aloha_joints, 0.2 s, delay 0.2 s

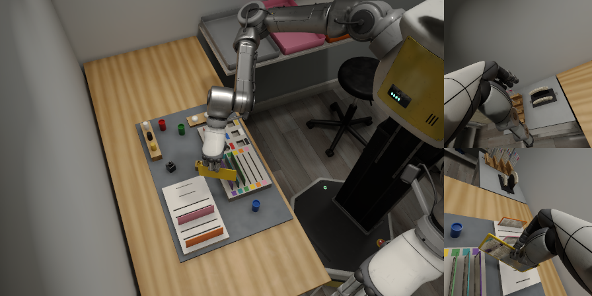R joints 24 67 -44 117 56 -41 11, 576 -294 171, 6 5 -100, 74 66 8, 0, tips 17 44 134, 18 58 135, 7 48 72, -11 44 63. L joints 72 59 -36 117 66 -103 62, 647 222 557, 0 0 -100, -100 0 0, 104, tips 9 10 133, 25 -112 135, 7 -113 135, -11 -113 131. Torso joints 868. Base. Camera 920 198 1156, -34 -46 -82, -81 59 0
[1.252, 1.023, -0.627, 2.045, 1.153, -1.792, 1.089, 1.00, 0.009, 0.010, 0.133, 0.025, -0.112, 0.135, 0.007, -0.113, 0.135, -0.011, -0.113, 0.131, 0.416, 1.171, -0.777, 2.050, 0.972, -0.717, 0.190, 0.00, 0.017, 0.044, 0.134, 0.018, 0.058, 0.135, 0.007, 0.048, 0.072, -0.011, 0.044, 0.063, 0.868, 0.000, 0.000, 0.000]

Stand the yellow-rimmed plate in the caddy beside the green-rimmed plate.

[1.252, 1.021, -0.629, 2.041, 1.150, -1.790, 1.086, 1.00, 0.009, 0.010, 0.133, 0.025, -0.112, 0.135, 0.007, -0.113, 0.135, -0.011, -0.113, 0.131, 0.026, 0.907, -0.598, 2.354, 0.123, -1.281, 1.008, 0.00, 0.018, 0.053, 0.130, 0.020, 0.048, 0.131, 0.007, 0.049, 0.068, -0.011, 0.045, 0.061, 0.868, 0.000, 0.000, 0.000]
